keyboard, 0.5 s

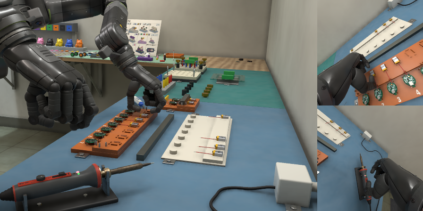R -145 175 510, 0 100 0, 97 0 -23, 15, tips 17 26 107, 18 68 108, 6 43 74, -10 40 66, -22 39 60. L -28 259 920, -1 100 -3, -98 0 22, 14, tips 17 -27 107, 18 -67 108, 7 -44 74, -10 -40 65, -22 -40 58. Base. Camera 1066, 1 25 97, 100 -3 0

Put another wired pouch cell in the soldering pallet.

L> d94 r16 w16 i1 q1 little 0 1 1
